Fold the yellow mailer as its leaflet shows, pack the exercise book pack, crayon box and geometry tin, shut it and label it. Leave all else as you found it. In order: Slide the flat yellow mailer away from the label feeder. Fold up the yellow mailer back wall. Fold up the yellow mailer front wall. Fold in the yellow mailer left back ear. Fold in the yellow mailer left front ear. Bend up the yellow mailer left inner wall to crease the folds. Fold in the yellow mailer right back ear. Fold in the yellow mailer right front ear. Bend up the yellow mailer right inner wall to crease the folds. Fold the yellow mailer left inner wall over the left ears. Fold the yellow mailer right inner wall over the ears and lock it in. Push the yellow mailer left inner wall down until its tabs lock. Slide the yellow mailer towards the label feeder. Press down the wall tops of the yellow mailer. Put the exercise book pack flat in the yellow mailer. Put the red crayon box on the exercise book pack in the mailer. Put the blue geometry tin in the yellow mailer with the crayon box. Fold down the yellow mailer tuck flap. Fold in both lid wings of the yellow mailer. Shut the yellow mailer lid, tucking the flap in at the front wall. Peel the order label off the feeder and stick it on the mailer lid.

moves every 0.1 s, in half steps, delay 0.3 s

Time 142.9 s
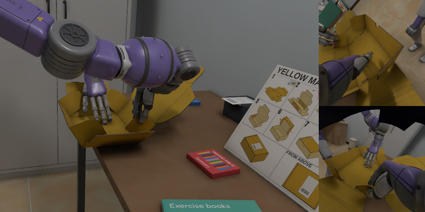C518 R493580476478597497455493589013t515531624i521557625m504561625r488557622e457526421 L451594530499593537458466584030t556396574i527356597m504347602r483358601e380535569

Rt500501500m500495500r500499499
Rm500495500
Rt500508498i500495498m500499499r500498499
Rt502524491i499486494m500496497r500497499
Rt505537481i498479489m501492495r501495498
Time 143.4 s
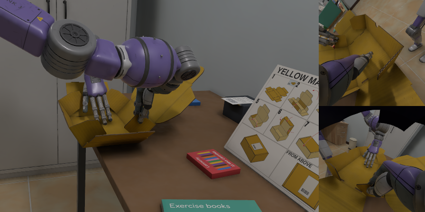C518 R493580476478597497455493589002t515535625i521551626m504554625r488553622e457526421 L451594530499593537458466584030t556396574i527356597m504347602r483358601e380535569

Rt506540477i496475487m501490495r501493497
R492502502495504496500i496475486r501492496
R479504502492512488500i497474486
R470508498496514479500e478528417
R466512490507510470500r502494497e469528404
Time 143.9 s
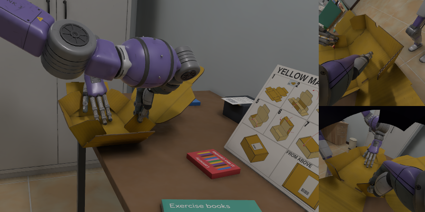C518 R493580477478597497456493589000t515539624i521550626m504552624r487552622e457526421 L451594530499593537458466584030t556396574i527356597m504346602r483358601e380535569

R465518484513504464500 Lm503520517
R466522481515502463500 Lm503520517
R475520486511500474500r501495498
R489514492505500488500
Lr500501501
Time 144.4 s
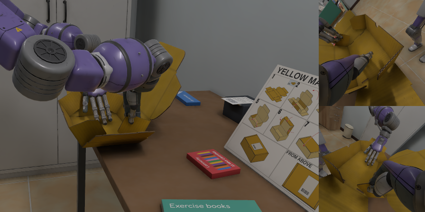C518 R486582476503600501462500592000t515539624i521550625m504551624r488551621e450533402 L451594530499593537458466584030t556396574i527356597m504347602r483358601e380535569

Lr500497496
hold
L496506505
L503486496m503519516
L510468488
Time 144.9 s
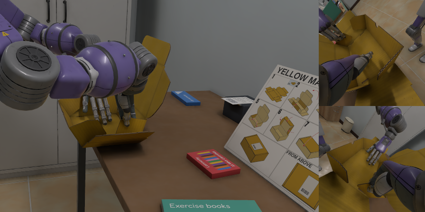C518 R484583475512599505461500592000t515539624i521550625m504551624r488551621e445535394 L451594530499593537458466584030t556396574i527356597m504347602r483360603e380535569

L514456484m502513510
R501506497 L509440487505498504500m500499500
Ri497473485m500492496 L496422500496496505500m498489492
L485412514491496505500m498487490
L478412523488494504500m498490491
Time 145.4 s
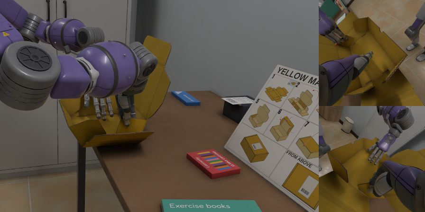C518 R484583475512599505461500592000t515539624i521550626m504551624r488551621e445535394 L453586528495591542459460582021t556396574i527356597m507365618r483358601e385534568

L472418525488494504500m499492492
L469420532487494505500m499495494
L465426538485494505500
L461432542485492505500
L454448555486492503500e437462539
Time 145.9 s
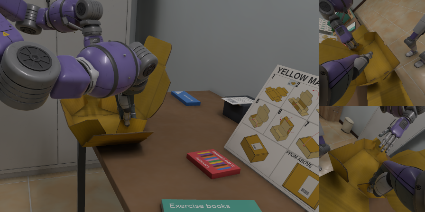C518 R484583475512599505462500592000t515539624i521550626m503551623r488551621e445535394 L448564532491594533457466584029t556396574i527356597m504349604r483358601e384526574

L448476565487492497500
L443494574486492494500
L443500574486494494500
L447502572487494493500
L445502573487494491500
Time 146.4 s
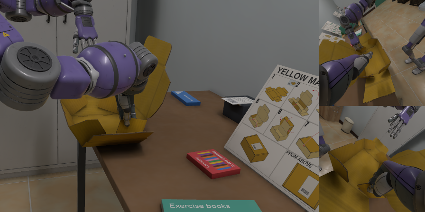C518 R484583475512599505462500592000t515539624i521550626m503551623r488551621e445535394 L436552545489597520451477584030t556396574i527356597m504347602r483358601e369517583

L458500555490496494500
L481500528
hold
hold
Li500499498r499496495
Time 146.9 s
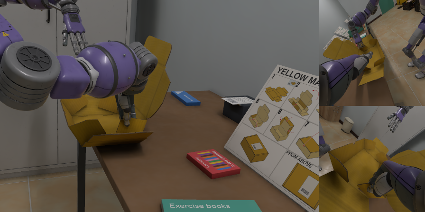C518 R484583475512599505462500592000t515539624i521550626m503551623r488551621e445535394 L424551562495599509447490584030t556396574i527356597m504347602r483358601e344506588

L500500500t504502502i500501501m500500501
Rr500496498 Lt520521513i498510510m500507507r500497497
Lt520550531i496521519m500519515r502509508
Lt496577544i495530522m500533519r504524518
Lt452589537m500530514r504525517
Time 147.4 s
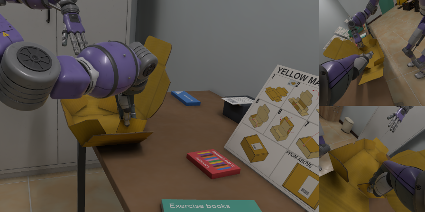C518 R484583475512599505462500592000t515539624i521550626m503551623r488551621e445535394 L424552562495599509447490584031t559398576i527357597m504347602r482357600e344506588

Lt443568518m500522508r503524512
Lt462537502i499509504m500515503r501516506
Lt486516497i500506503
Lt492506498
Ri497472484r500497499
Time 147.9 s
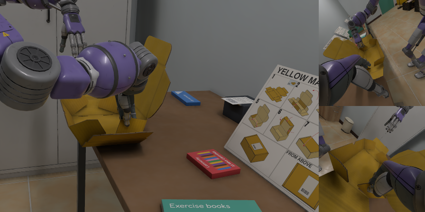C518 R484583475512599505462500592000t515539624i521550626m503551623r488551621e445535394 L424552562495599509447489584096t527503626i521389622m504387625r487387620e344506588

Lt496497500i500501500
L497520513484496490500t499494501i500505501m500505500r500505500
L495550534461488473500
L489586548448482459500m500505500r500505500
L487610545449480457500t500494501m500500501
